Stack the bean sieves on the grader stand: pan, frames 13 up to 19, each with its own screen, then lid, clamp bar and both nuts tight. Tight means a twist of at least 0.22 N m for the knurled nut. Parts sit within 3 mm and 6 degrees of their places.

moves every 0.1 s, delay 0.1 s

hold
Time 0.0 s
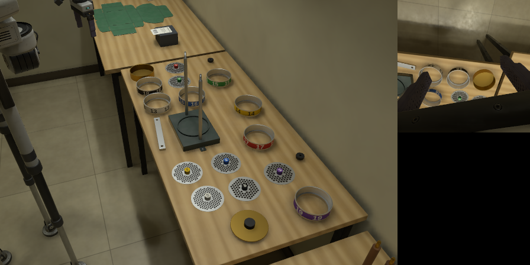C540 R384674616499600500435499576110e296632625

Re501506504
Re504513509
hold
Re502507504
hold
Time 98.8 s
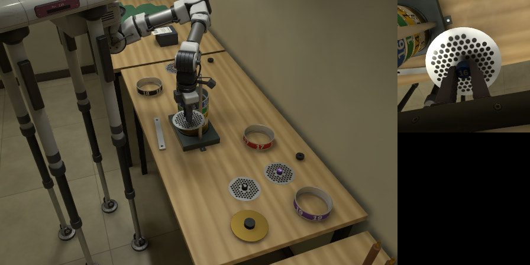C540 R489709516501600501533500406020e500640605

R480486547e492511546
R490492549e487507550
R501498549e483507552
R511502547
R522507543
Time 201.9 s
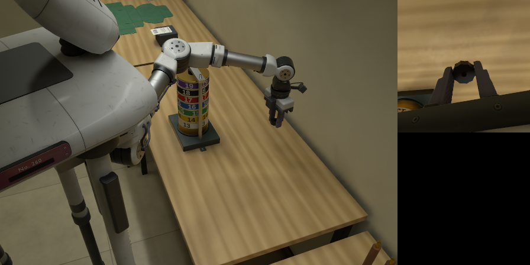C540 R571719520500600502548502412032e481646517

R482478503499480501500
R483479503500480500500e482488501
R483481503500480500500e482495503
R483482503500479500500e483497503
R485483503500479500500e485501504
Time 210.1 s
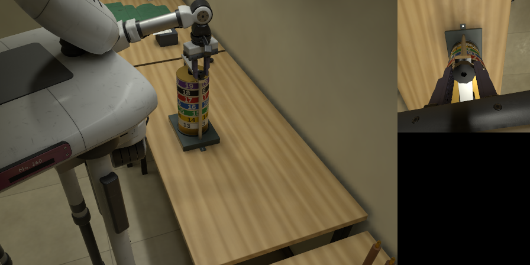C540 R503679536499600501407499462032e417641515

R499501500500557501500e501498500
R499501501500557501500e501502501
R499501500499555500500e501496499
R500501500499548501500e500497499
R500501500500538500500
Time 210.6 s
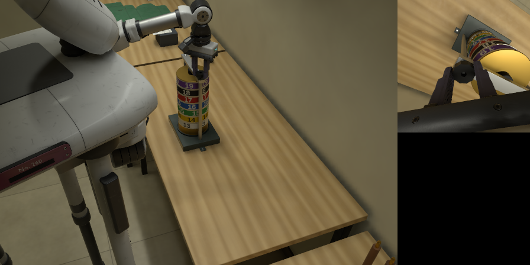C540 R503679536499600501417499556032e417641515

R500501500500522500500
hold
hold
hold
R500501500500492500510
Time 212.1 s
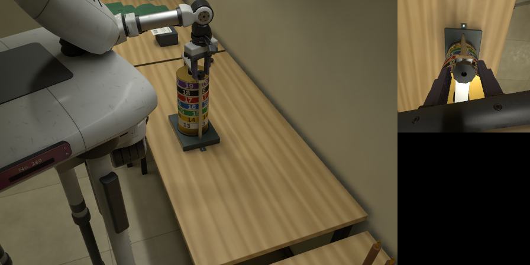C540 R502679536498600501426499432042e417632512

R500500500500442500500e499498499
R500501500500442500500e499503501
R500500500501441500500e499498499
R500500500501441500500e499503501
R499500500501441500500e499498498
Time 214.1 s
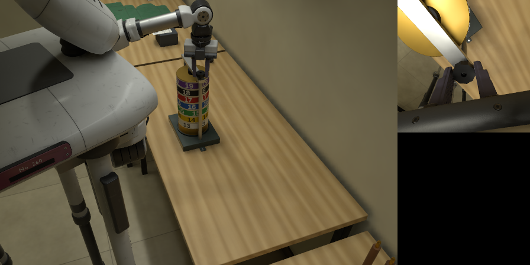C540 R503679536499600501598501481032e417640515

R499500500500559500500e501502501
R499500500500559500500e501499500
R499500500499559500500
R499500500499559500500e500497499
R498500500500559501500
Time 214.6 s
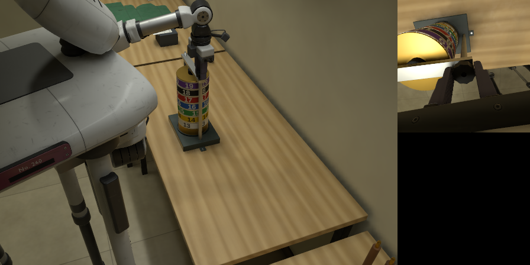C540 R503679536499600501532501405032e417641515

R498500500500559500500e498497498
R498500500499559501500e499499499
R498500500500559501500e500500500
R499500500500559501500e500499500
R498500501499559501500
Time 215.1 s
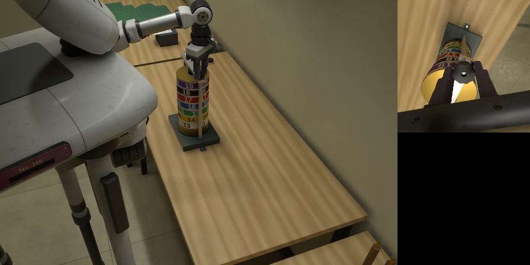C540 R503679536499600501434500425032e417641515

R499500501500559501500e500497499
R499500501500559501500e500498499
R499500501500559501500e499496498
R499500501500559501500e500500500
R499500501500557501500e501501501
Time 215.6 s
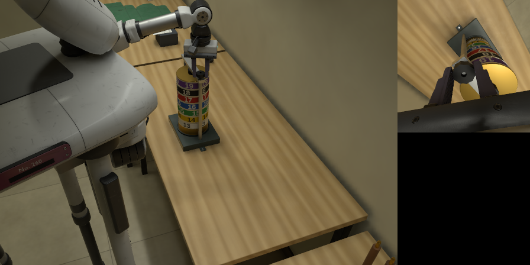C540 R503679536499600501402499520032e417641515

R499500501500549501500e500494498
R499500501500538501500
R499500501500522501500
hold
hold
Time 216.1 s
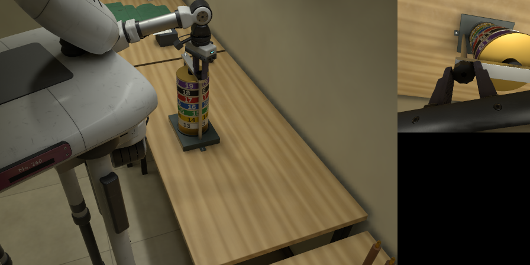C540 R503679536499600501435499576032e417641515

hold
R500500501500492501510
R500500501500481501500
R500500500501464501500e499485494
R500500500501450500500
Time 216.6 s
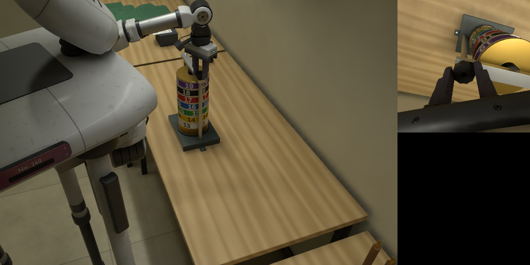C540 R502679536499600500423499564039e417640515

R501499500501443500500
R500500500500441500500
R500500500500441500500e500491496
R500500500500441500500e500496498
R501500500500441500500e500502501
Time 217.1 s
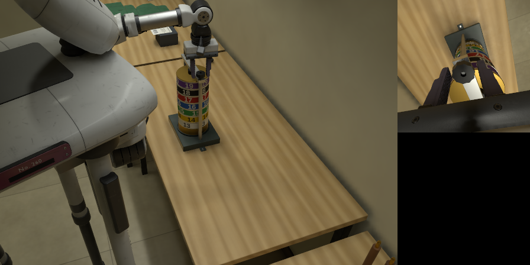C540 R502679536499600501405499469042e416632511

R500500500500441500500e500500500
R500500500501441500500e499503501
R500500500501441500500e499499499
R500500500500441500500e499501500
R500500500500441500500e499499499
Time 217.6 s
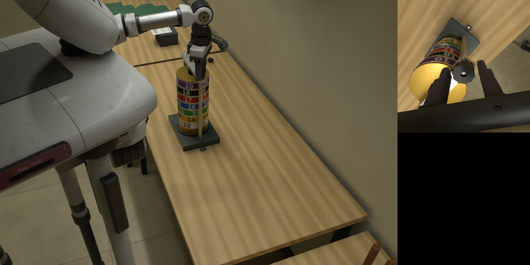C540 R502679536498600501480501402042e417632511

R500500500501441500500e499502501
R500500500501441500500e499499499
R500500500500441500500e499501500
R500500500500441500500e500499499
R500500500500441500500e500502501
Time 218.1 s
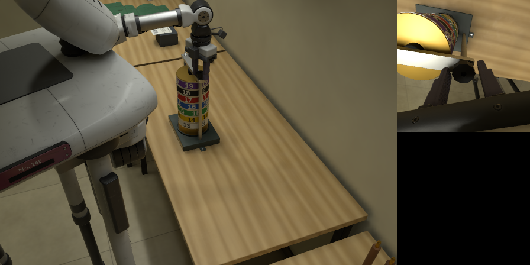C540 R502679536498600501575502434042e416632511

R500500500501441500500e499499499
R500500500501441500500e499502501
R500500500500443500500e500498499
R500500500500451500500e500504502
R500500500500463500460
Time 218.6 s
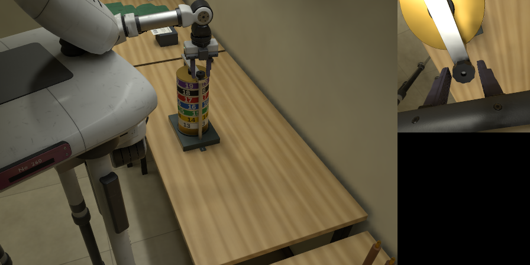C540 R502679536499600501596501529042e416632511

R500500500500486500460
R499500500500509500460
R500500500500533500500
R499500500500549500467e501520509
R499500500500558500500
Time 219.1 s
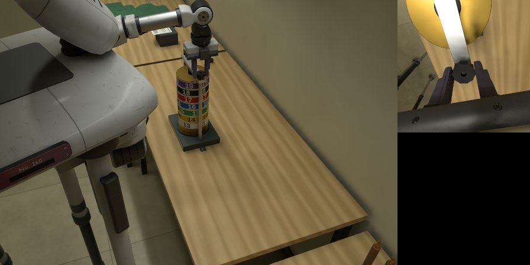C540 R502679536499600501598501522033e416634512

R499500500500559500500
R499500500500559500500e501504502
R499500500499559501500
R499500500500559500500e499496498
R499500500499559500500
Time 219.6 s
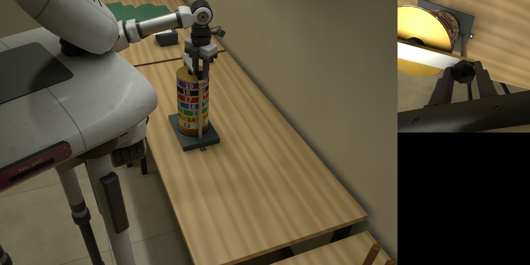C540 R503679536499600501568502427033e417641515

R499500500500559501500e500497499
R499500500500559501500e499498499
R499500500499559501500e500500500
R499500500499559501500e500498499
R499500500500559501500
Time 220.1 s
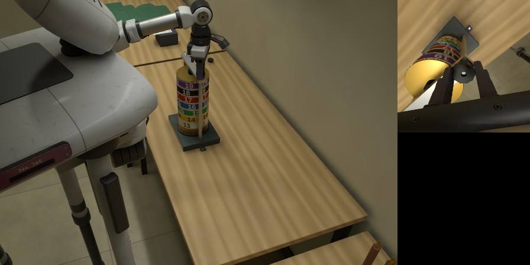C540 R503679536499600501470501405033e417641515

R499500500500559501500e500497499
R499500500499559501500e500499500
R499500500499559501500e500497499
R499500500500559501500e500500500
R499500500500559501500e501501501
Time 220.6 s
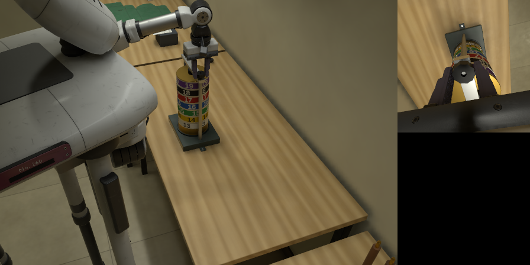C540 R503679536499600501402500478033e417641515

R499500500500559501500e501498500
R499500500500557501500
R499500500500549501500e502507503
R499500500500538501500e501502501
R499500500500522501500
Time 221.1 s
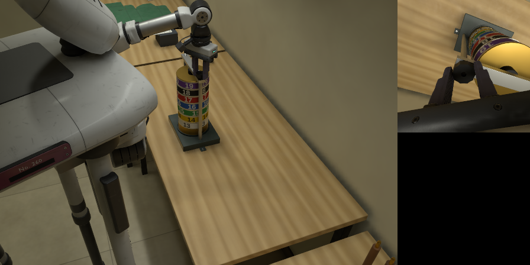C540 R503679536500600501426499567033e417643516

R499500500500509501500
hold
hold
R499500500500492501510
R499500500500481501500
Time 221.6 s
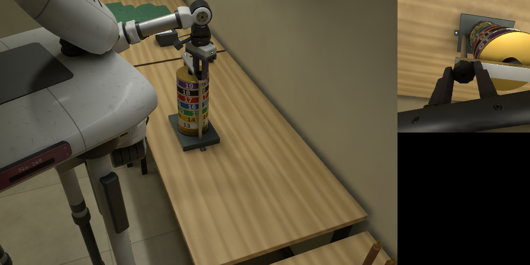C540 R503679536500600501435499576033e417643516

R499500500500464501500e499484494
R500500500500450501500
R501500500500442501500
R501500500500441500500
R500500500501441500500e499488494
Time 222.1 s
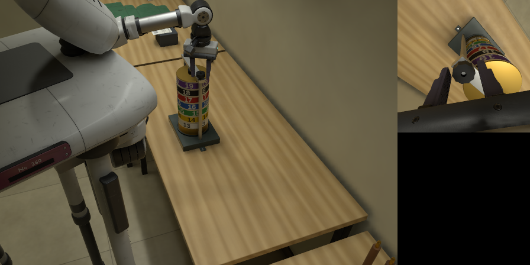C540 R503679536499600501401498510043e417636513

R500500500501441500500e500494497
R500500500500441500500e500500500
R500500500500441500500e500499500
R500500500500441500500e500501501
R500500500500441500500e500500500
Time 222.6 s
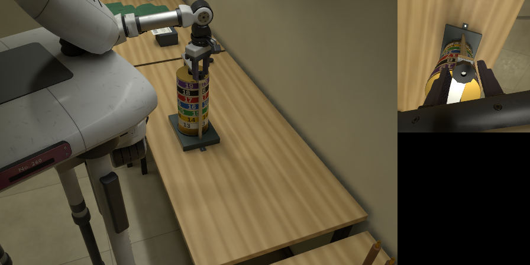C540 R502679536498600501442500419043e416632511

R500500500501441499500e499502500
R500500500501441500500e499500499
R500500500500441500500e500501500
R500500500500441500500e500499500
R500500500500441500500e499502501
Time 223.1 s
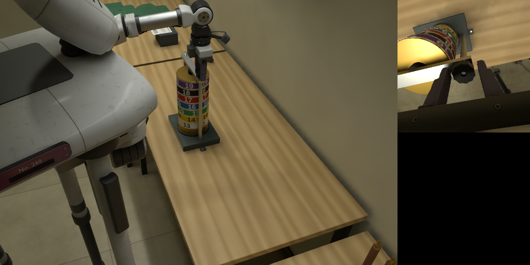C540 R502679536499600501541501409043e416633511

R500499500501441500500e500499500
R500500500501441500500e500501500
R500500500500441500500e500499499
R500500500500441500500e499501500
R500500500500443500500e500500500
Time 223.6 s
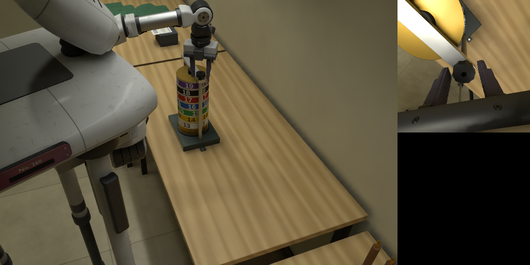C540 R502679536499600501600501490043e416633511

R500500500501451500500
R500500500500463500460e500497499
R500499500500486500460
R500501500500509500460
R500501500500533500500
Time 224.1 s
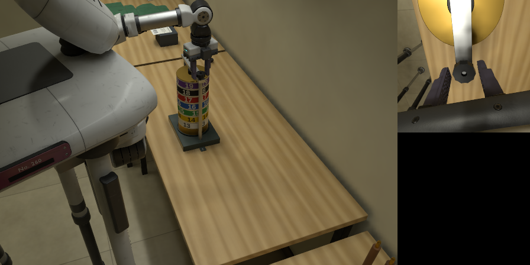C540 R502679536499600501588501547043e416632511

R500500500500549500500e501521509
R499500500499558500490
R499500500499559500490
R499500499500559500490e500505502
R499500499500559500500
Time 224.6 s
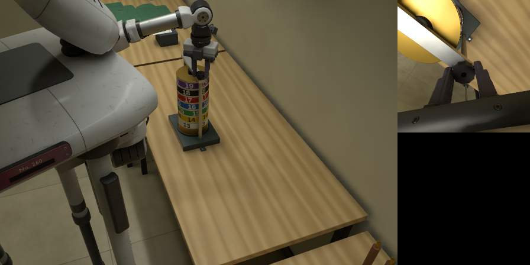C540 R503679536499600501592501461033e417641515

R499500500500559500500e500498499
R499500500500559501500e500498499
R498500500500559501500e500500500
R499500500500559501500e501498500
R498500500500559501500
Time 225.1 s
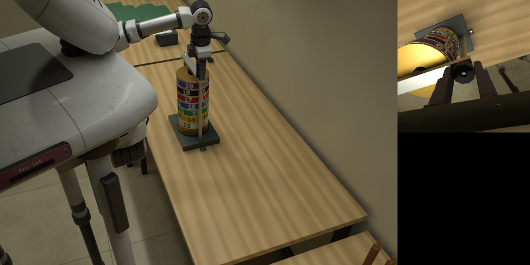C540 R503679536499600501512501401033e417641515

R498500500500559501500e501496499
R498500500500559501500e500498499
R498500500500559501500e501496499
R499500500500559501500e500499500
R498500500500559501500e500500500
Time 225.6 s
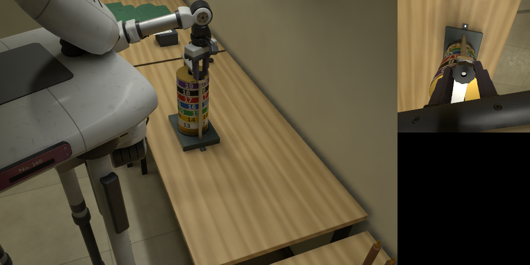C540 R503679536499600501420500440033e417641515

R499500500500559501500e500498499
R499500501500559501500e501502501
R499500501500559501500e500496499
R499500501500557501500e501499500
R499500501500549501500
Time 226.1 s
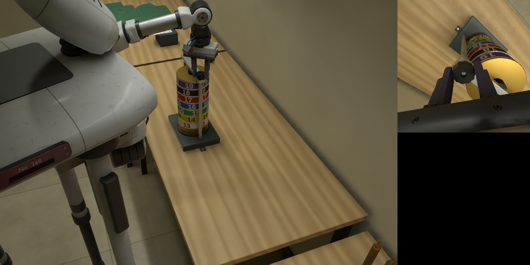C540 R503679536499600501408499539033e417641515

R499500501500538501500
R499500501500522501500
hold
hold
hold
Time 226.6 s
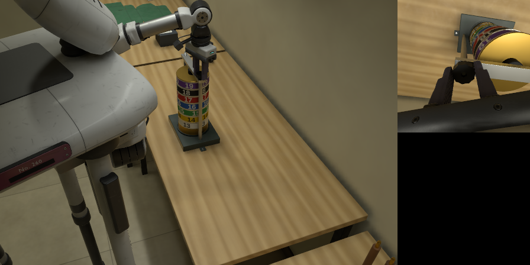C540 R503679536499600501435499576033e417644516

R499500500500492501510
R499500500500482501500
R499500500501465501500
R500500500501450501500
R501500500500442500500e498478491
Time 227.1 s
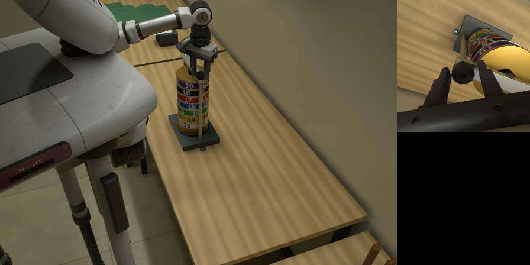C540 R502679536499600501413498550043e417642515

R501500500500441500500
R500499500500441500500
R500499500500441500500e499489495
R500500500500441500500e499496498
R500501500501441500500e500500500
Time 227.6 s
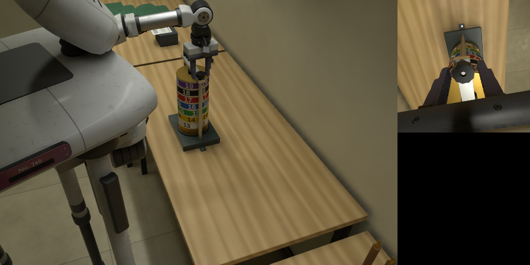C540 R502679536498600501414499449043e416632511

R500500500501441500500e499500499
R500500500501441500500e499501500
R500500500500441500500e500500500
R500500500500441500500e500501501
R500500500501441500500e499500500
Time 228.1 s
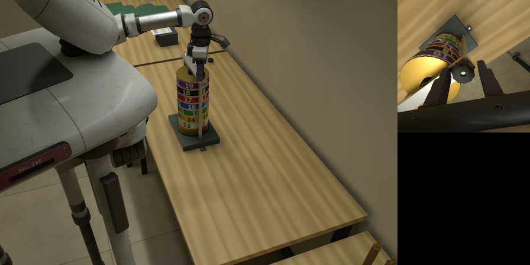C540 R502680536498600501501501400043e416632511

R500500500501441500500e499501500
R500500500500441499500e499499499
R500500500500441499500e499501500
R500500500501441500500e500499500
R500500500500442500500e501502501
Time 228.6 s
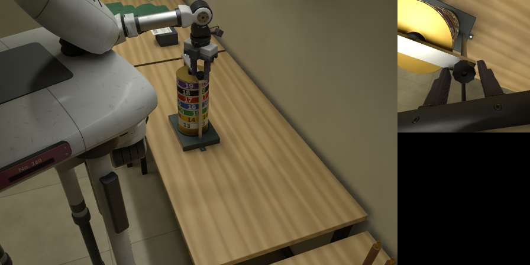C540 R502680536499600501587501451043e416632511

R500500500500442500500e501499500
R500500500500443500500e500501500
R500500500500450500500e501502501
R500500500500463500460
R500500500500486500460
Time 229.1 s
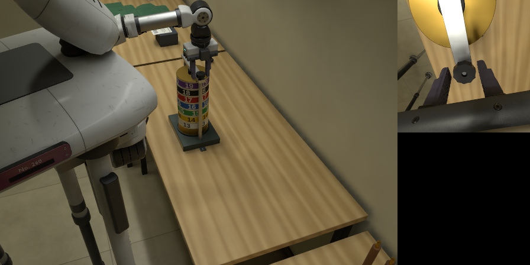C540 R502680536499600501590501543043e416633511

R500500500500509500460
R500500500500533500500
R500500500500549500500
R499500499500557501467
R499500500500559501500
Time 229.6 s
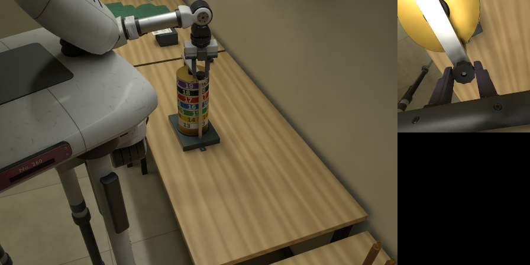C540 R503679536499600501600501502032e416636513

R499500499500559501500e501509504
R499500500500559501500e500505502
R499500499500559501500e500499500
R499500500500559501500e500499500
R498500500500559501500e499501500
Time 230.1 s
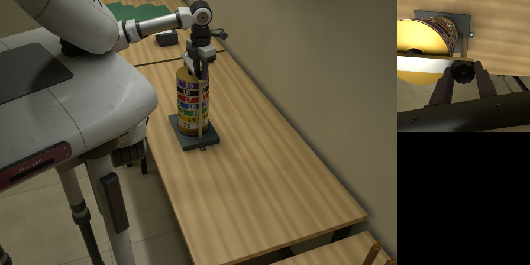C540 R503679536499600501551501414032e417641515

R498500500500559501500e500498499
R498500500500559501500
R498500500500559501500e500497499
R498500500500559501500e499498499
R498500500500559501500e500495498
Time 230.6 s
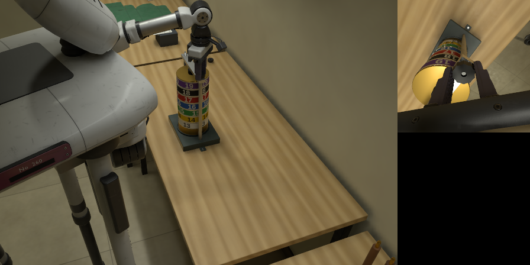C540 R503680536499600501451500413032e417642515

R498500500500559501500e500498499
R498500500500559501500e501501501
R499500500500559501500e500498500
R498500500500559501500e501501501
R499500500500559501500e499496498
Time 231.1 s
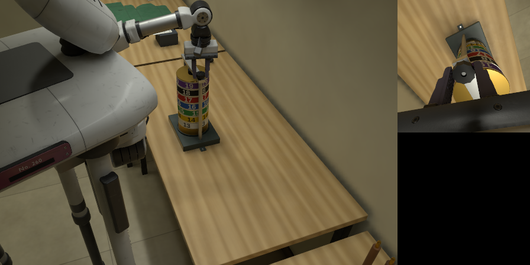C540 R503680536499600501400499499032e417641515

R499500500500557501500e499499499
R498500500500549501500
R498500500500538501500
R499500500500522501500
hold
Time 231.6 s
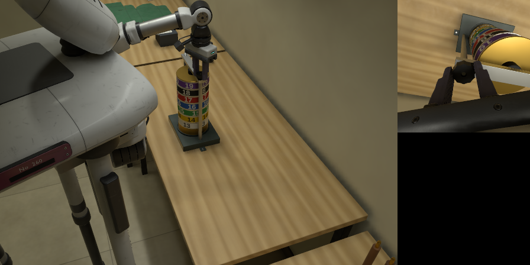C540 R503680536499600501433499574032e417643516

hold
hold
R499500500500492501510
R499500500500482501500
R499500500500465501500
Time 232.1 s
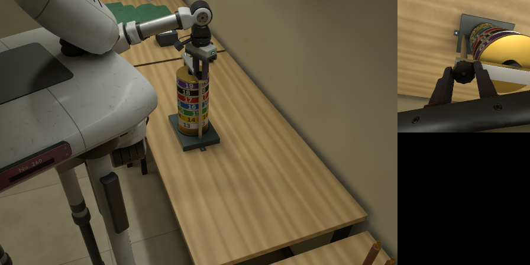C540 R503680536499600501430499571032e417644516

R499500500501450500500
R500500500501442500500e498478491
R501500500500441500500
R501500500500441500500
R500500500500441500500e499492496
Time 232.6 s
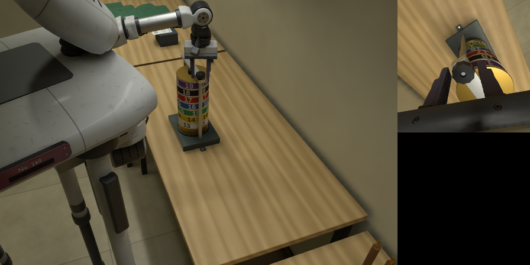C540 R502680536499600501401499489042e416635513

R500500500500441500500e500496498
R500500500500442500500e500503501
R500500500501442500500e500498499
R500500500501441500500e500499500
R500499500500441500500e500497499
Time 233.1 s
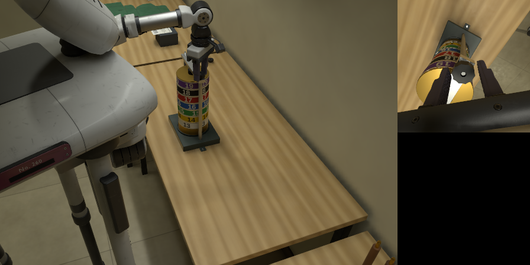C540 R502680536498600501459500409042e416633511

R500500500500441499500e500501500
R500500500501441500500e501500500
R500500500501441500500e500502501
R500500500500441500500e500499500
R500500500500441499500e499501500
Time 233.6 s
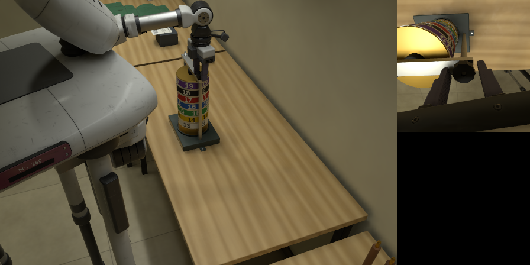C540 R502680536498600501559502419042e416632511

R500500500500441500500e500499499
R500500500500441500500e499501500
R500500500501441500500e500499500
R500500500501443500500e500501501
R500500500500451500500e502503502
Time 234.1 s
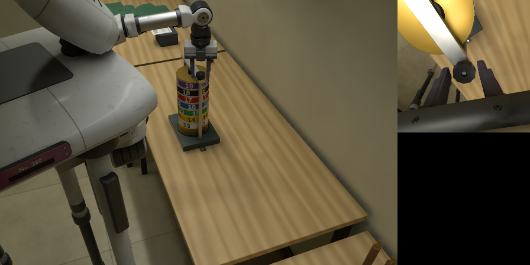C540 R502680536499600501599501511042e416632511

R500500500500463500460
R500500500500486500460
R500500500500509500460
R500500500500533500500
R500500500500549500463
